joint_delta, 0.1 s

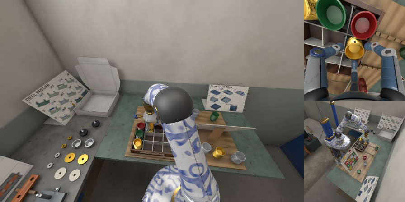R joints -41 30 -18 106 13 46 31, 461 205 921, 0 1 -100, 97 -25 0, 58, tips 0 -37 146, 32 18 146, -32 19 146. Torso joints 537. Base. Camera 23 158 1567, 73 6 -68, 8 -100 0

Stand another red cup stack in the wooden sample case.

R508472491484487544495506t500497500i503502500m497502500 B500500500
